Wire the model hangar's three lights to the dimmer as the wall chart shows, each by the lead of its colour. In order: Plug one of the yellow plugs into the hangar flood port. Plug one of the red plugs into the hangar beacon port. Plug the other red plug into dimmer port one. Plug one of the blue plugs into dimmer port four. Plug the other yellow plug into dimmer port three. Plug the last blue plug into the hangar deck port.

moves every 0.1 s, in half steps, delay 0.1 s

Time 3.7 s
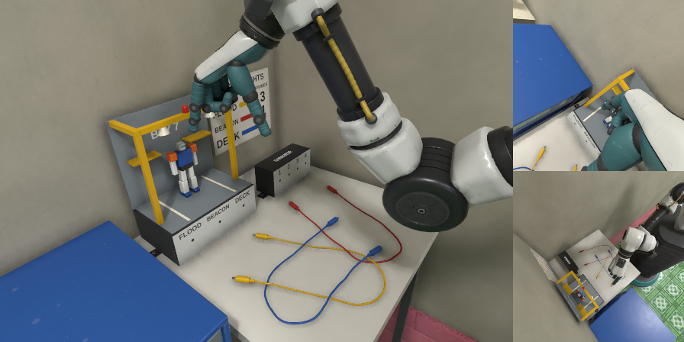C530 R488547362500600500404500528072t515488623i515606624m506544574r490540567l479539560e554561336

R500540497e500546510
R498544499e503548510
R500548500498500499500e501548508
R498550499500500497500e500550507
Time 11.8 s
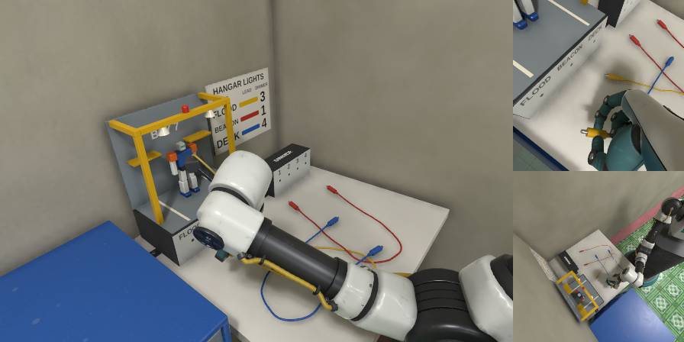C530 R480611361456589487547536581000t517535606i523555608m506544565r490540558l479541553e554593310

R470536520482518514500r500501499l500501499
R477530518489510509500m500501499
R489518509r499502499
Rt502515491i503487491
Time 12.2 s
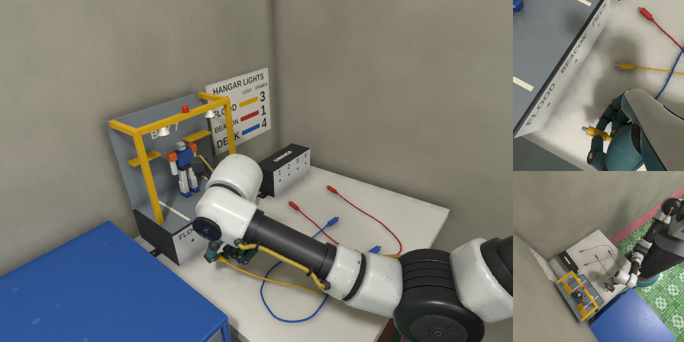C530 R474617364445581481553552567000t518535606i519555607m506545563r490541556l478542551e553591317

Rt502511494i502490494
Rt501507496i501494497m500500499r500501499l500500499
hold
R495496504501504498500
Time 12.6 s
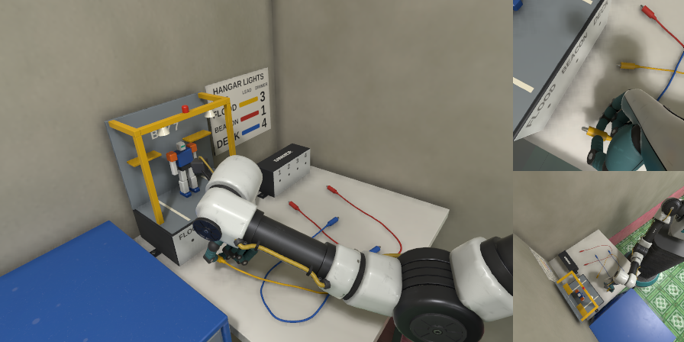C530 R473618365445581480553552567001t518534606i519556608m507545562r490543555l478542550e553591317

R486496512500510497500m500500501
R476492522496516495500
R472492529495520494500
R470492530495516496500
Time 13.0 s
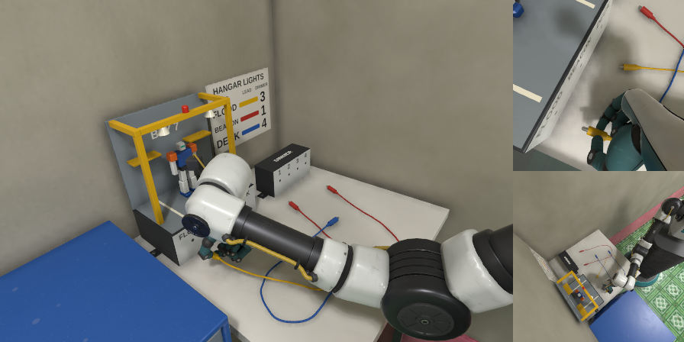C530 R470618368445582483559552562001t518535606i519556608m507545563r490543555l478542550e549587318

R474494525497510498500
R480494520
R485494514
R490496510
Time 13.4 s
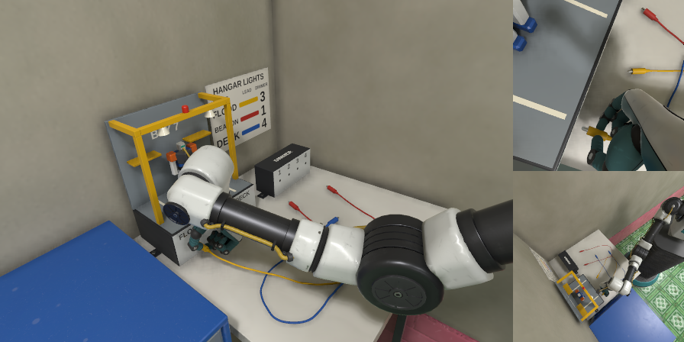C530 R465618373446583485563552557001t518535606i519556608m507545563r490543555l478542550e542580322

R492494507
R494494505
R494494505
R495496504
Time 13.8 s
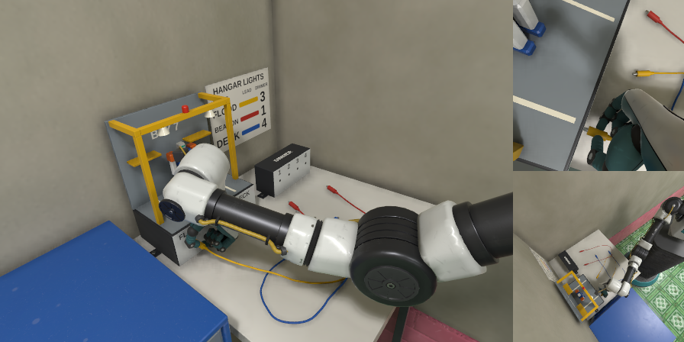C530 R463618375446583485563552557001t517535606i519556608m507545563r490543555l478542550e540577323

Rt502508496i502492495r500500501l501500501
Rt502510495i502490494
Rt503512494i502488493
Rt503513493i502487493
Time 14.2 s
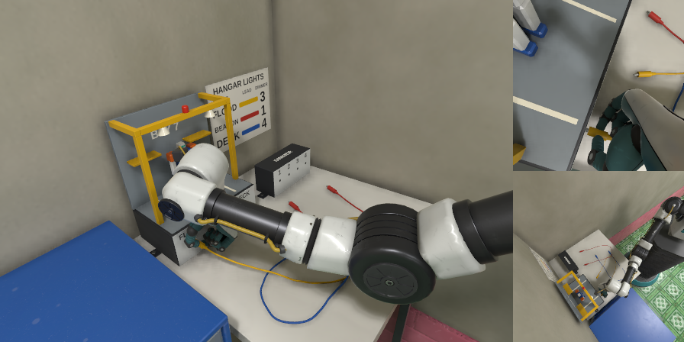C530 R463618375446583485563552557001t517535606i519556607m507545563r490543556l478542551e540576323

R498494499502502501500t503516491i502485490
R494492501i501484489
R490492503502504501500t504516490
R492494504502506501500i502484490
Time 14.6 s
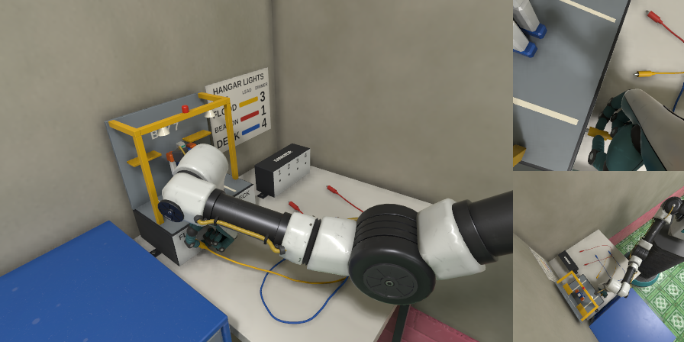C530 R463618375446583486564552557000t516535606i519556607m507545563r490543556l478542551e540576323

R492494504502506501500
R492494504500504503500
R491492506
R492492507
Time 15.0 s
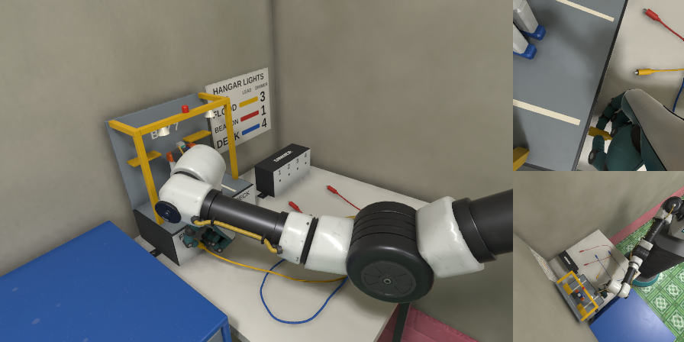C530 R462618376445583488566552555000t516535605i519556607m507545563r490543556l478542551e539575323

R492492507502500501500
R491492508
hold
hold
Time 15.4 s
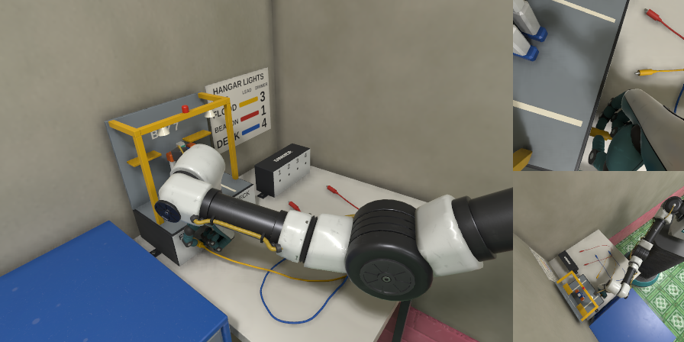C530 R461618376445582488566552555000t516535605i519556607m507545563r490543556l478542551e538574323

R495492504
R494492505
hold
hold
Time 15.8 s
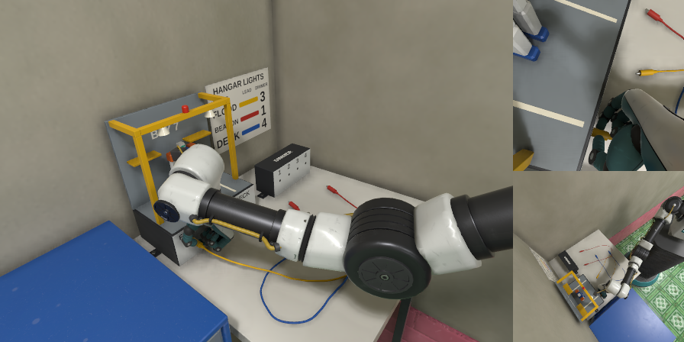C530 R461618377445582488566552555000t516535605i519556607m507545563r490543556l478542551e538574323

R501496498
R502494497
R505494494
R506494492
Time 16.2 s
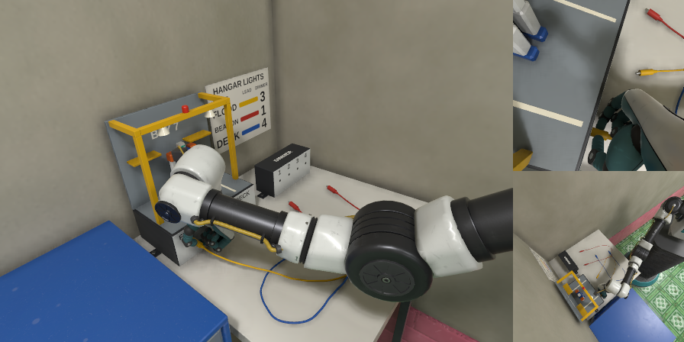C530 R461618376444582488565552555000t517535606i519556607m507545563r490543556l478542551e538575323

R506494492
Rt504515492i502486492
Rt504517490i503485490
hold
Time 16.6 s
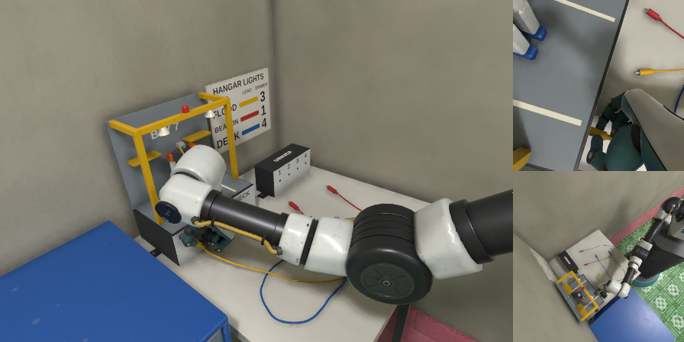C530 R462618376444582488565552555000t518535606i519555608m507545563r490543556l478542551e539576323

R505496496t503517490
hold
R502496497
hold
hold
